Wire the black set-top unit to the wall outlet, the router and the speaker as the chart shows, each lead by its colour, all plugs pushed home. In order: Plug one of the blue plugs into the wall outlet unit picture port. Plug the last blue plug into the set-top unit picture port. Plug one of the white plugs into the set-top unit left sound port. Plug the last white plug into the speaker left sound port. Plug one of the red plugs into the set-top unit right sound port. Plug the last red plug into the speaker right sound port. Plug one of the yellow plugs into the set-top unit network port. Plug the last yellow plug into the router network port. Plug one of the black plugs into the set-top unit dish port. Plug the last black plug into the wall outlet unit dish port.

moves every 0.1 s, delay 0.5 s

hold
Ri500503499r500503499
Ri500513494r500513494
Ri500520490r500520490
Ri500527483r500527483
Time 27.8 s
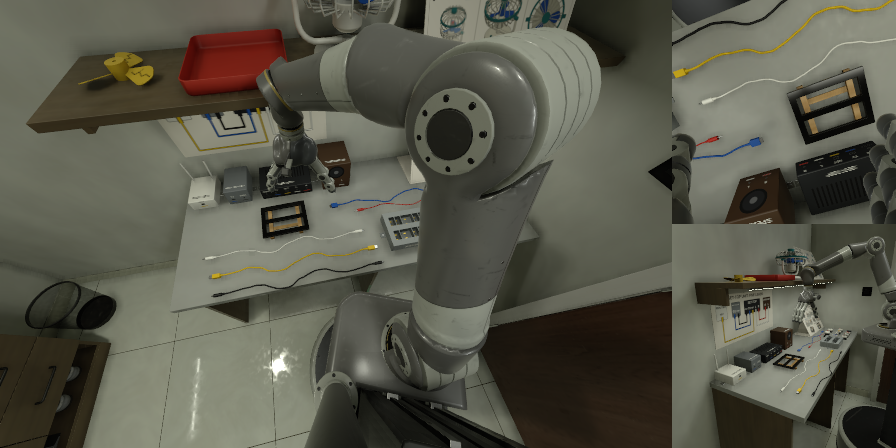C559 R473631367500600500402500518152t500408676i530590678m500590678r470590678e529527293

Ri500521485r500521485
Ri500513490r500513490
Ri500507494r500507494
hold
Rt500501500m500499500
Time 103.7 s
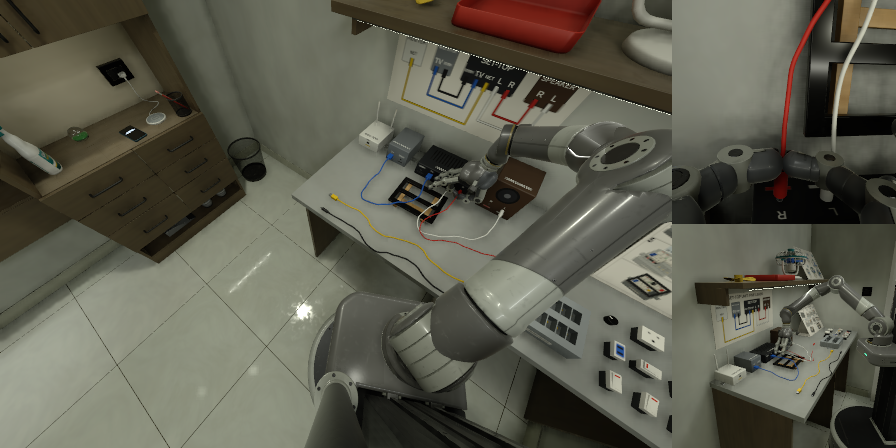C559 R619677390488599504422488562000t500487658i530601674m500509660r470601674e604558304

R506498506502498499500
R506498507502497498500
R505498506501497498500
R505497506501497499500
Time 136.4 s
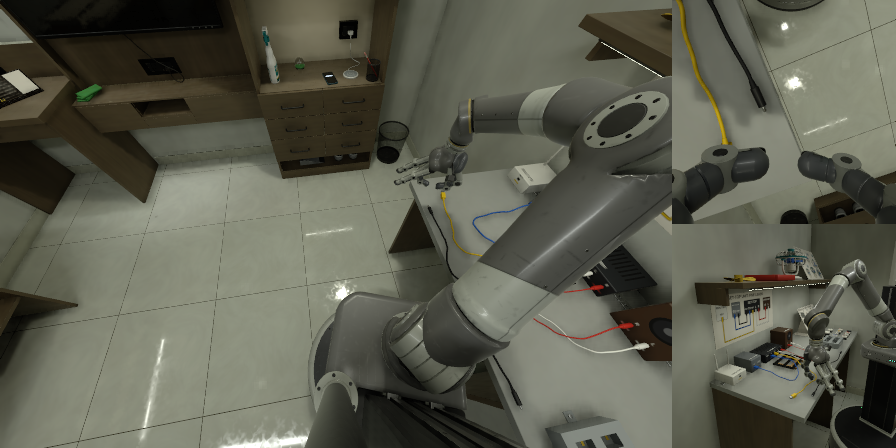C559 R587658387497600501404497527022t500476658i530625657m500521660r470624657e584540301

B506500489
B515500471
R502500501 B523499454
B529498443
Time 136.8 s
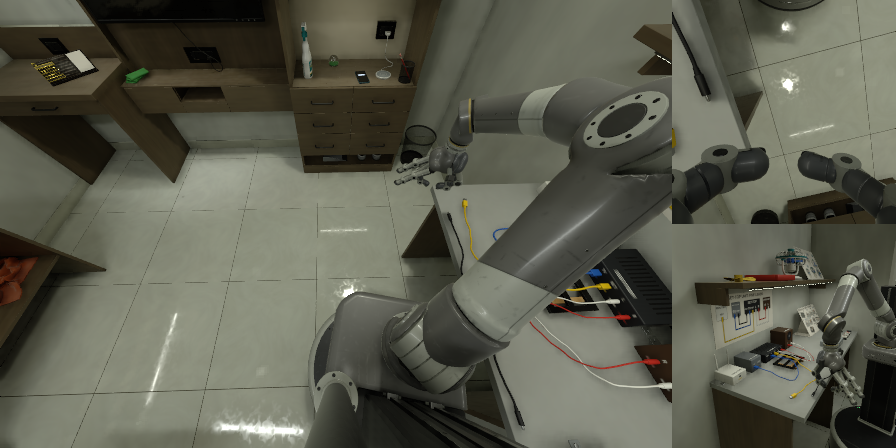C559 R587658387497600501404497527022t500476658i530625657m500521660r470624657e583540301

B531498440
B530498444
B525499453
R500500499 B517499468
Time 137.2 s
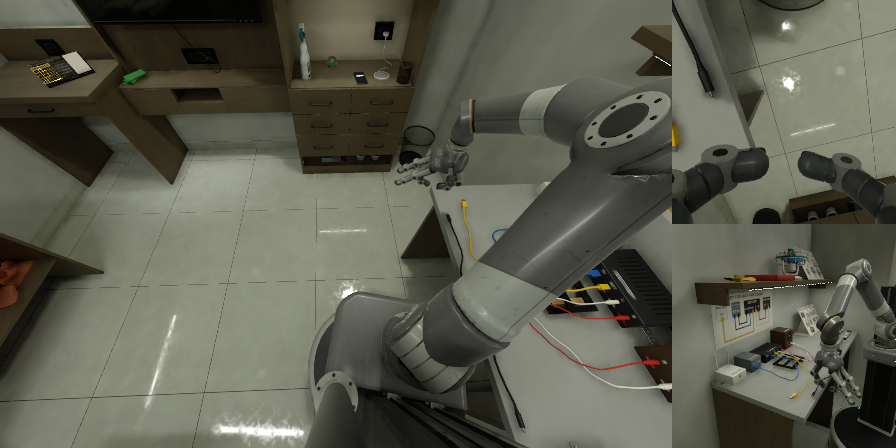C559 R587658387497600501404497527022t500476658i530625657m500521660r470624657e585540301

R499500499 B507500485
R498499499
hold
hold
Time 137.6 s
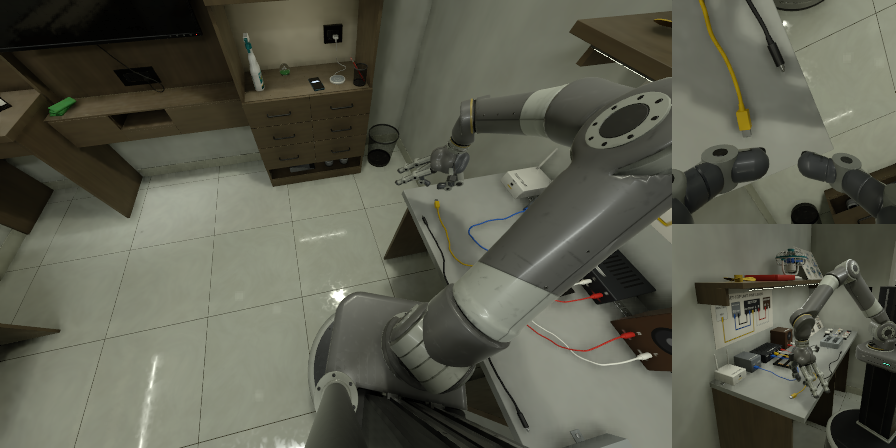C559 R588658387497600501404497527022t500476658i530625657m500521660r470624657e585540301

hold
hold
R500506494500496500500
R501512489500491500500
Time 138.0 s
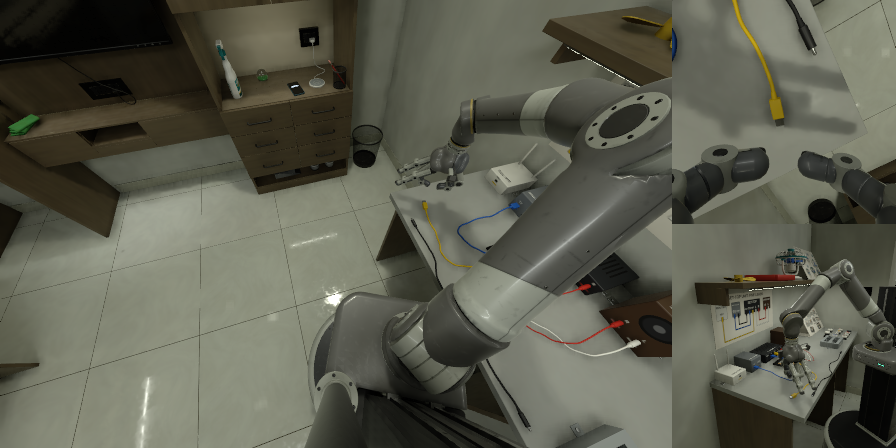C559 R587658387497600501404497527022t500476658i530625657m500521660r470624657e584540301

R502517484500487500500
R502519481500485500500
R502517483500486501500
R501513488500490501500
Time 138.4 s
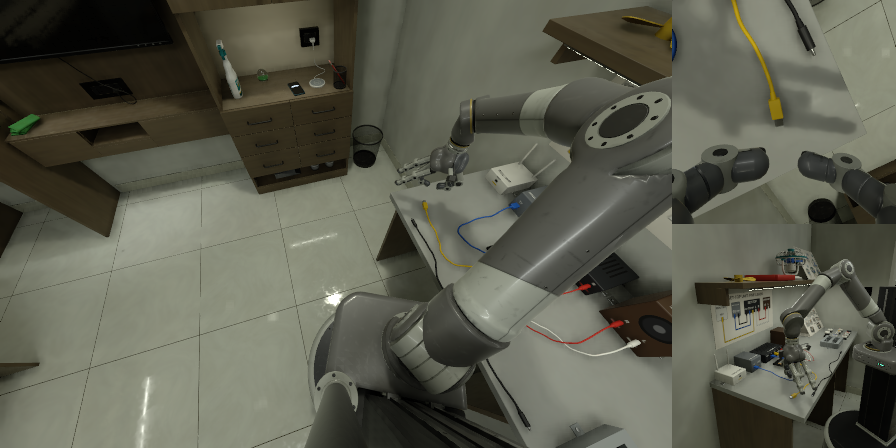C559 R587659386497600501403497525022t500476658i530625657m500521660r470624657e584540300

R500507494500495500500
R500502498
hold
R500500500500500500500
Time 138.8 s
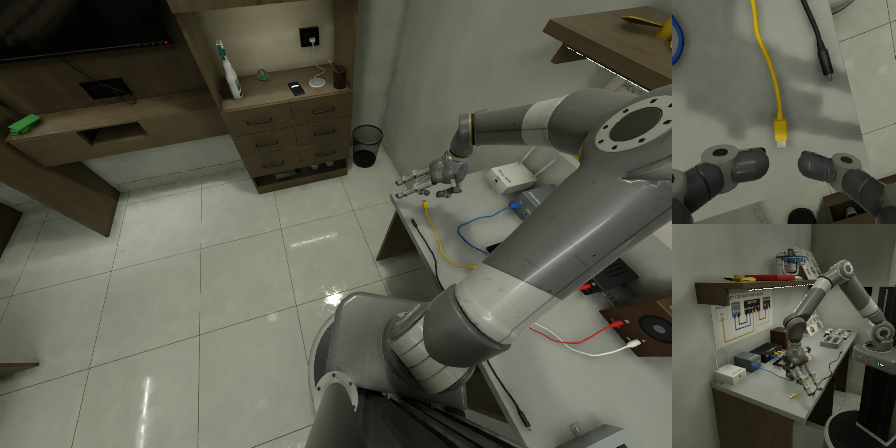C559 R588667378496600500400496504022t500476658i530625657m500521660r470624657e587541298

R500501500
R500509500500501500500
R500519500500502500500
R500524501500502500500
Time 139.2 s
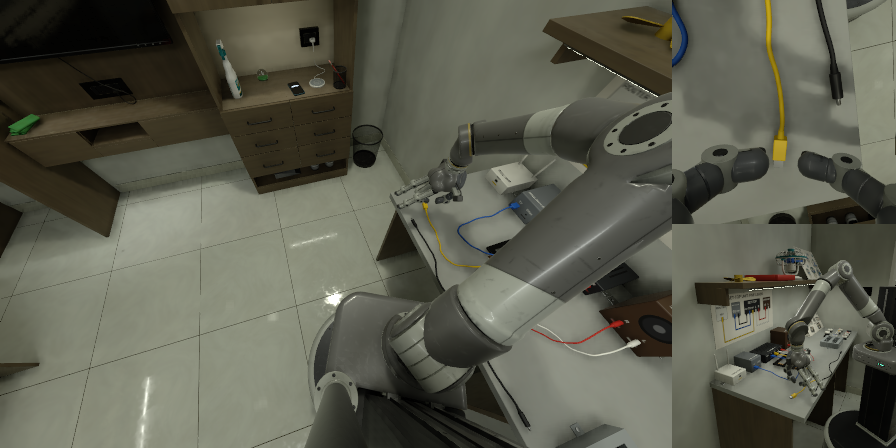C559 R588669377496600500400496499022t500476658i530625657m500521660r470624657e588541297

R500525501
R500520500
R499515500
R500511500
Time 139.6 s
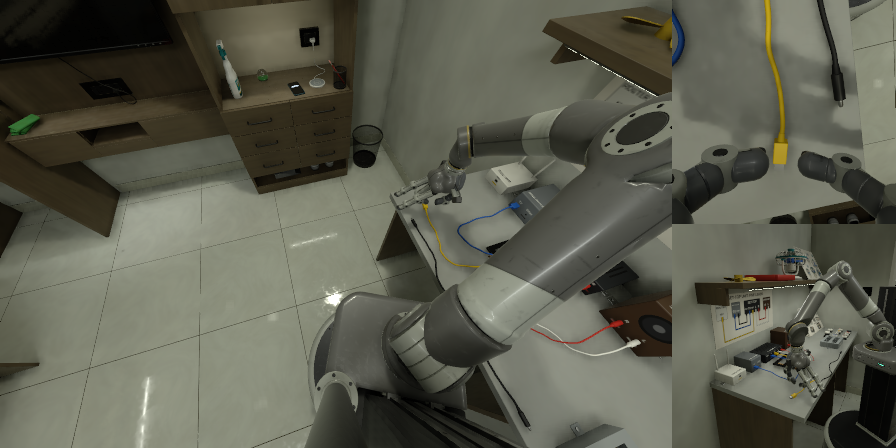C559 R588673377496600500400496501022t500476658i530625657m500521660r470624657e589543299

R500509499
R500505500
R500501500
hold
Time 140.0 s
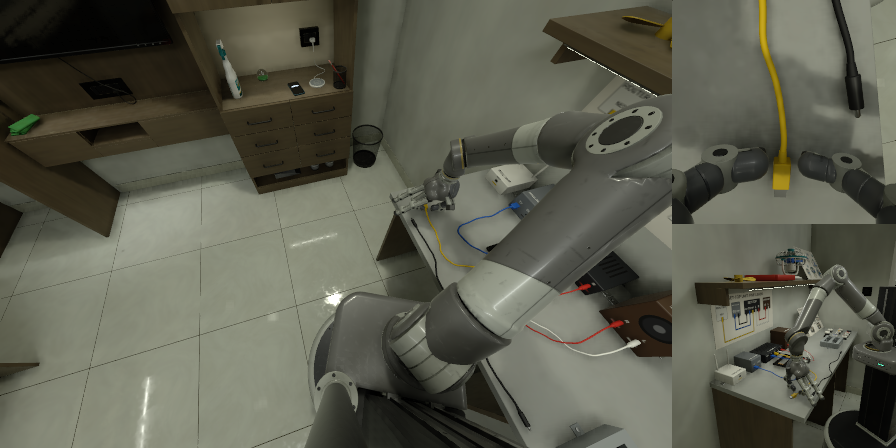C559 R588683377496600500400496501022t500476658i530625657m500521660r470624657e591547304

Rt500505500m500496500
Rt500506500m500495500
Rm500495500
R500501500500501500500m500495500
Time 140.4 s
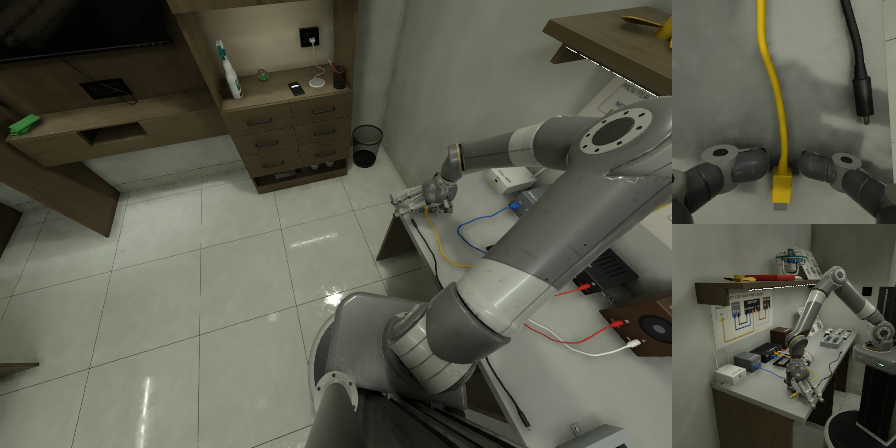C559 R588685377497600500400497501022t500476657i530625657m500521660r470624657e592548305

Rt500503501m500495500
Rm500495500
Rt500503500m500495500
Rt500504500m500495500
Rt500504500m500495500
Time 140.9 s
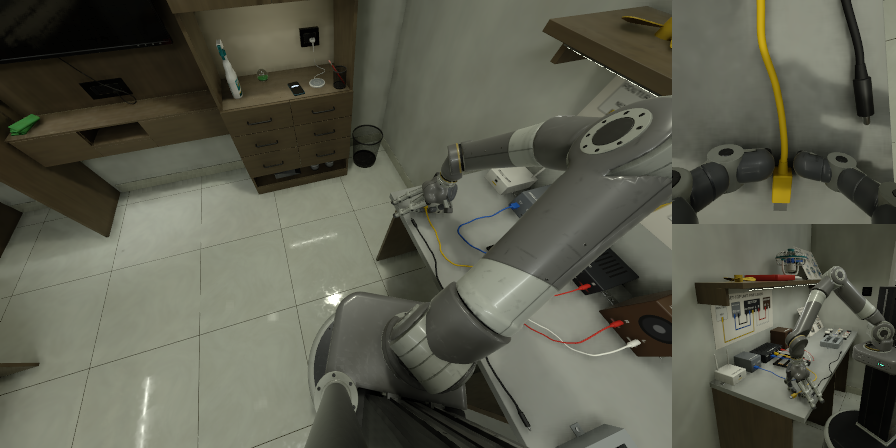C559 R588685377497600500400497502011t500481657i530625657m500516660r470624657e592548305

Rt500501500i500499501m500498499r500500501
Rt500503499i500496504m500494497r500496504
Rt500505497i500493506m500491495r500493506
Ri500493506r500493506
